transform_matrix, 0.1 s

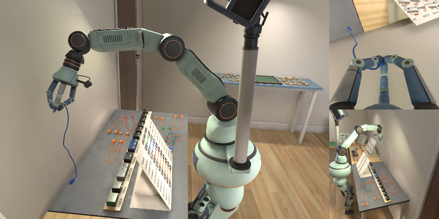R 642 283 471, 25 47 -84, 58 63 52, 7, tips 0 -12 145, 9 4 145, -10 6 145. Base. Camera 191 1072 843, 6 -91 -41, -100 -8 4
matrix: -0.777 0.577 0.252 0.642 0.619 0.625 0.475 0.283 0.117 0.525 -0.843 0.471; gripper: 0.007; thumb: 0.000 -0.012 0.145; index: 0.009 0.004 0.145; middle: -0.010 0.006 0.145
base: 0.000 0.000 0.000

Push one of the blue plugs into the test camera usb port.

matrix: -0.789 0.563 0.248 0.642 0.604 0.636 0.480 0.286 0.113 0.528 -0.841 0.473; gripper: 0.000; thumb: -0.001 -0.007 0.143; index: 0.010 0.004 0.145; middle: -0.006 0.001 0.142
